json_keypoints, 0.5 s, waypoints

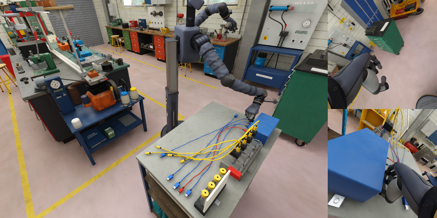R 366 -600 29, -9 -18 -98, -87 -46 16, 0, tips 15 36 105, 17 65 109, 6 34 81, -10 42 56, -22 42 51. L 409 -20 546, 0 0 -100, -100 0 0, 13, tips 17 -27 106, 17 -67 107, 6 -43 74, -10 -40 66, -21 -39 60. Base. Camera -421 -1331 807, 13 80 -59, 98 -19 -4
{"right": {"points": [376.4, -577.8, 146.8, 374.6, -595.0, 27.6, 357.2, -604.2, 30.9], "thumb": [14.6, 36.2, 105.2], "index": [17.4, 64.5, 108.8], "middle": [5.6, 34.4, 81.4], "ring": [-10.5, 42.5, 56.0], "little": [-22.0, 41.6, 50.9]}, "left": {"points": [409.2, -19.4, 666.1, 392.8, -19.7, 546.1, 425.9, -19.6, 546.1], "thumb": [17.4, -27.0, 106.3], "index": [17.4, -66.9, 107.3], "middle": [6.1, -43.3, 74.4], "ring": [-9.9, -40.1, 66.2], "little": [-20.9, -39.0, 59.9]}, "base": [0.0, 0.0, 0.000]}

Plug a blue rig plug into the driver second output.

{"right": {"points": [387.4, -587.8, 147.1, 385.2, -607.3, 28.3, 367.7, -616.3, 31.8], "thumb": [21.1, 62.8, 83.9], "index": [26.7, 28.6, 78.6], "middle": [5.6, 33.4, 95.5], "ring": [-10.1, 42.0, 56.7], "little": [-21.5, 41.6, 50.8]}, "left": {"points": [410.9, -21.4, 665.6, 394.3, -21.6, 545.6, 427.5, -21.5, 545.6], "thumb": [17.4, -26.8, 106.4], "index": [17.3, -67.0, 107.3], "middle": [6.0, -43.4, 74.5], "little": [-21.4, -39.0, 60.3]}, "base": [-0.1, 0.0, 0.000]}
